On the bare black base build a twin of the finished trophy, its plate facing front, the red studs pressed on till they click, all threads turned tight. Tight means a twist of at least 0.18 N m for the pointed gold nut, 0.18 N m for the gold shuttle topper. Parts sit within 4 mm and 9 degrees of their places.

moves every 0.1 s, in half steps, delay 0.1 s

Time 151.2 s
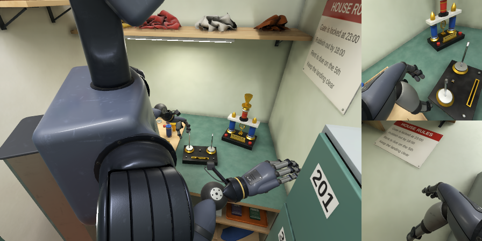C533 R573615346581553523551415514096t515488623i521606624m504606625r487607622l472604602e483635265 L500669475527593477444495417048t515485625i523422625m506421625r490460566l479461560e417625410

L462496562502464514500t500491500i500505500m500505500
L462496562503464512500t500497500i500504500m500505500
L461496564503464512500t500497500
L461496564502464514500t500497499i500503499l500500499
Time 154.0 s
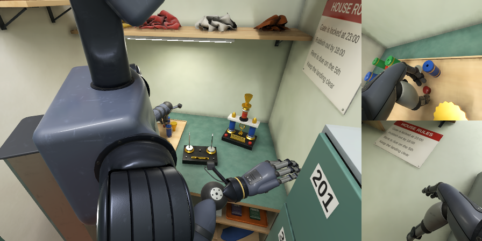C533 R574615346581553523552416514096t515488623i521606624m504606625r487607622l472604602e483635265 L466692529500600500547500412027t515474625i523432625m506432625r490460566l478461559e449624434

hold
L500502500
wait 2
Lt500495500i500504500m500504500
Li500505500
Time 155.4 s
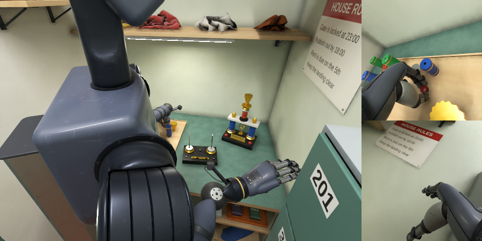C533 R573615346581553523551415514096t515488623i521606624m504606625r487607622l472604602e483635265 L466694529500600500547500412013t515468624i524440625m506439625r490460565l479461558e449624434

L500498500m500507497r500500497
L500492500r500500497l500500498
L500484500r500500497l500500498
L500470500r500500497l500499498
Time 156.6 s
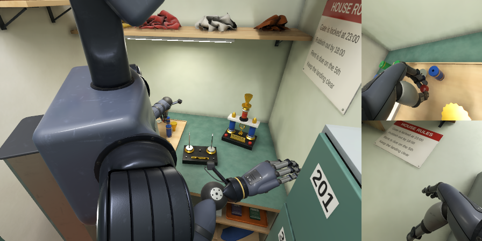C533 R574615346581553523551415514096t515488623i521606624m504606625r487607622l472604602e483635265 L466682529500600500547500412012t515467624i524440626m506439625r490459557l478459551e446625433

hold
L501496498
L505474494500502500500
L514454482500506500500
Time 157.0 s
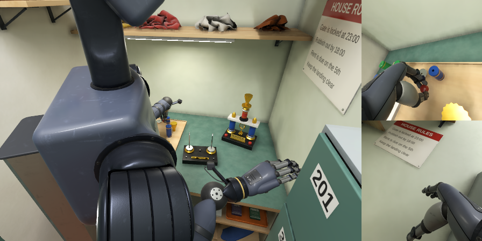C533 R574615346581553523552415514096t515488623i521606624m504606625r487607622l472604602e483635265 L466681529500600500547500412012t515467624i524441625m506439625r490457556l478459551e446625432

L534452458500514500500e479512473
L556460433500522500500e479518460
L569468419500528500500e482520452
L572476416498530499500e487520455
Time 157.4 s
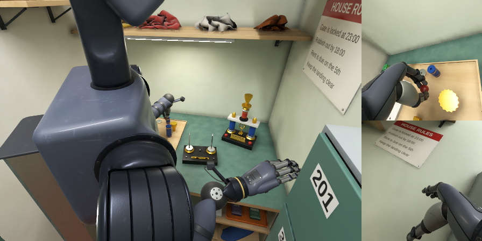C533 R573615346581553523551415514096t515488623i521606624m504606625r487607622l472604602e483635265 L475672519500600501536501407012t515467624i524441625m506439625r490457556l478459551e442628424

L572478416497530501500e490516458
L572478416499530502500e494514464
L572478416500530500500e495510467
L572478416500530500500e500510471
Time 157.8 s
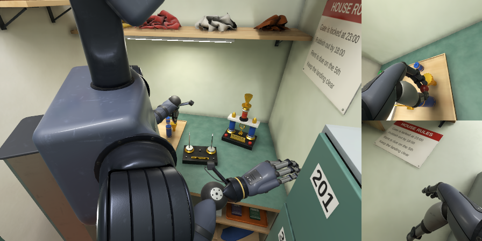C533 R574615346581553523552416514096t515488623i521606624m504606625r487607622l472604602e483635265 L491667500499600501514501401012t515467624i524441625m506439625r490457556l478459551e440632416

L574476417498530499500e504508476
L572478416498530499500e507508479
L572478416500528500500e510506483
L572478416499528502500
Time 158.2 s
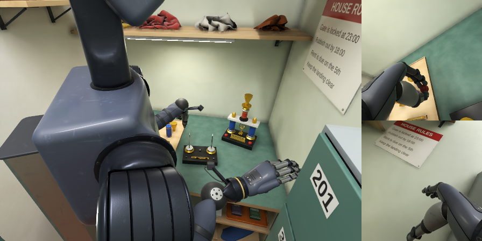C533 R574615346581553523552415514096t515488623i521606624m504606625r487607622l472604602e483635265 L507661482499600501492501400012t515467624i524441625m506439625r490457556l478459551e441633411

L572476416497530501500
L572476416498530499500
L572478416500530500500
L572480418500530500500
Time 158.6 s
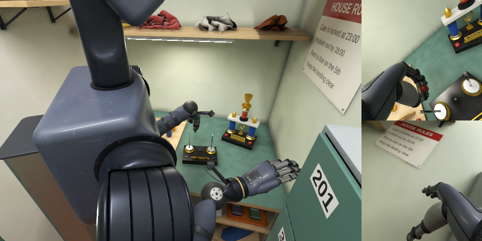C533 R574615346581553523551415514096t515488623i521606624m504606625r487607622l472604602e483635265 L522656464499600501470501405012t515467624i524441625m506439625r490457556l478459551e447635408

L572488418498528499500e531504494
L568506421498526499500e525502498
L553544440500522500500e505500504
L534582463500514500500e486498507
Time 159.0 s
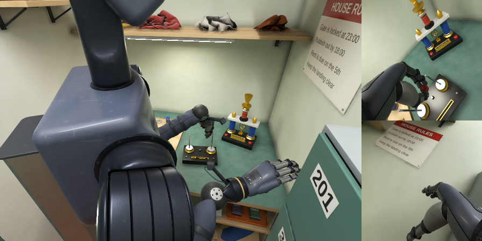C533 R574615346581553523552416514096t515488623i521606624m504606625r487607622l472604602e483635265 L537656447499600502451501413012t515467624i524441625m506439625r490457556l478459551e451635408

L514602482498506499500e481500498
L502604496e483502490
L497584501
L497556501
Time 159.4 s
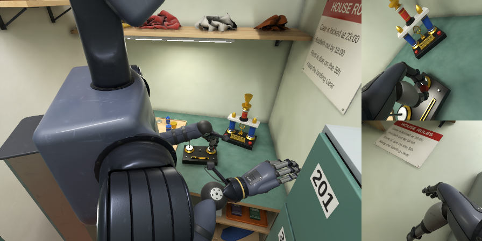C533 R573615346581553523551416514096t515488623i521606624m504606625r487607622l472604602e483635265 L540677443498600501447500415012t515467624i524441625m506439625r490457556l478459551e449635406

L498532499
L498516499
L499506502
L499502502
